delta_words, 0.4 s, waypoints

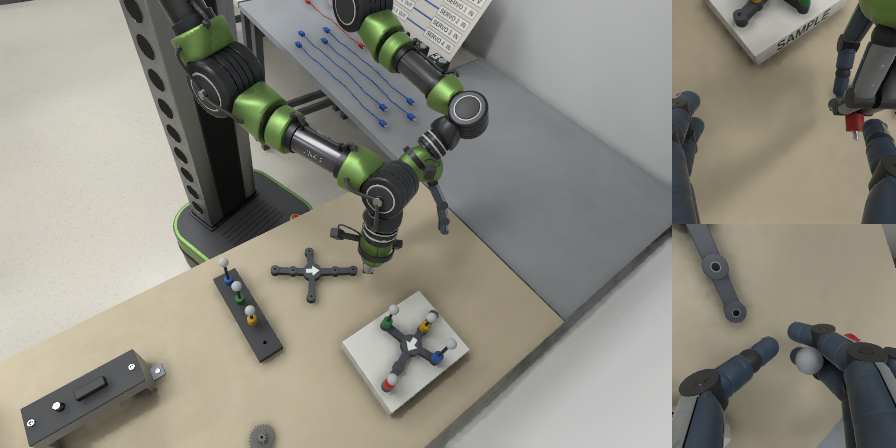R 130 690 432, 3 91 42, 8 -42 90, 8, tips 0 -13 146, 12 12 147, -12 12 146. L 210 633 473, -8 79 -61, -99 0 13, 126, tips 0 75 145, 12 -74 147, -12 -74 147. Base. Camera 753, 7 81 58, 100 -9 0

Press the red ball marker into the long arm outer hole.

R right 0 close 1t500500500i500500500m500500501 L down 12 near 3 B500500500
